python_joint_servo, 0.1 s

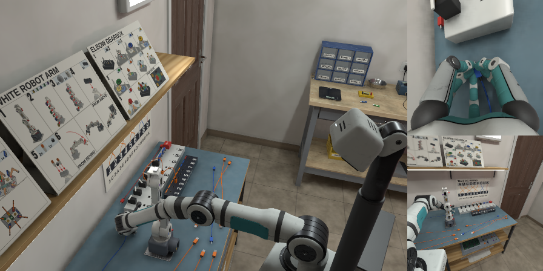R joints -11 85 43 -59 43 -79, 861 9 19, 46 -50 -73, -49 55 -68, 16, tips 0 -14 144, 11 -4 143, 14 11 145, -13 11 145, -10 -3 143. Torso joints 727. Base. Camera -49 853 1289, 44 -72 -53, -84 -55 5
arm.servo_j([-0.194, 1.485, 0.752, -1.023, 0.749, -1.380])
arm.gripper.move(0.016)
arm.move_thumb(0.000, -0.014, 0.144)
arm.move_index(0.011, -0.004, 0.143)
arm.move_middle(0.014, 0.011, 0.145)
arm.move_ring(-0.013, 0.011, 0.145)
arm.move_little(-0.010, -0.003, 0.143)
torso.move(0.727)
base.move(0.000, 0.000, 0.000)

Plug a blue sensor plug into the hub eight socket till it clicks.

arm.servo_j([-0.194, 1.474, 0.767, -1.025, 0.747, -1.378])
arm.gripper.move(0.001)
arm.move_thumb(0.000, -0.013, 0.144)
arm.move_index(0.010, -0.003, 0.143)
arm.move_middle(0.007, 0.009, 0.143)
arm.move_ring(-0.006, 0.009, 0.143)
arm.move_little(-0.009, -0.003, 0.143)
